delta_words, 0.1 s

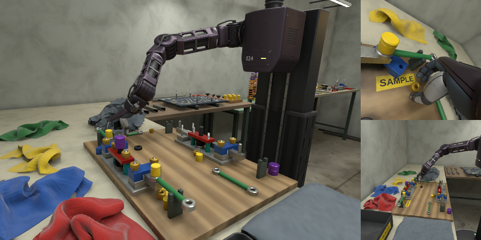R -221 276 790, -1 100 0, -99 0 16, 33, tips 13 16 105, 20 62 105, 5 62 106, -8 33 56, -17 33 50. Base. Camera 319, 1 25 97, 100 -3 0

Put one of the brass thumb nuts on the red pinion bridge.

R right 1 down 6 near 1 tipaway 0 close 1t500500500i500501501m500500500r500500499l500500500 B500500500
